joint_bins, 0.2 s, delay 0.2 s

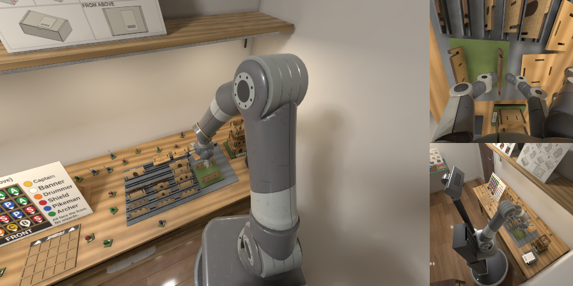R joints -7 26 15 123 -22 30 5, 505 168 912, 11 5 -99, 93 34 12, 15, tips 0 -20 176, 30 124 157, 0 18 179, -30 124 157. Torso joints 780. Base. Camera 17 150 1645, 64 -5 -77, -8 -100 0

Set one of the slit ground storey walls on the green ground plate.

106 131 126 115 121 140 147 24 128 128 128 128 128 128 128 128 128 128 128 128 128 128 128 128
